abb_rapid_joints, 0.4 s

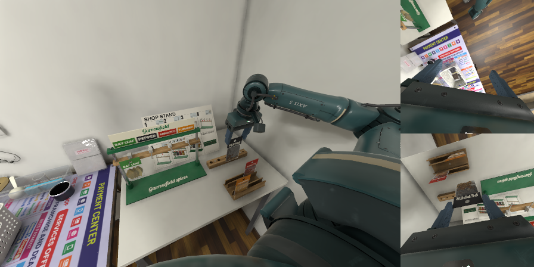R joints 96 91 -84 124 -91 92 -136, 362 -401 289, 18 -4 -98, 19 98 0, 68. L joints 163 53 -125 95 -48 115 -99, 336 318 553, 0 1 -100, -68 73 1, 110. Torso joints 442. Base. Head -35 35. Camera 101 -50 606, 67 -46 -58, -57 -82 0
T_ROB_R: MoveAbsJ [96.0,90.6,-84.5,123.5,-91.2,91.9,-136.3], vmax, fine, tool0;
T_ROB_R: g_MoveTo 68.1;
T_ROB_L: MoveAbsJ [163.4,53.5,-124.8,94.9,-48.0,115.2,-99.1], vmax, fine, tool0;
T_ROB_L: g_MoveTo 110.0;
Set_torso [441.8];
Set_base [0.0,0.0,0.0];
Set_head [-34.8,35.5];

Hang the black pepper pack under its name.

T_ROB_R: MoveAbsJ [94.7,71.9,-84.8,123.8,-94.2,91.6,-117.5], vmax, fine, tool0;
T_ROB_R: g_MoveTo 66.4;
T_ROB_L: MoveAbsJ [163.5,53.4,-124.8,94.8,-48.0,115.2,-99.2], vmax, fine, tool0;
Set_head [-34.6,35.4];
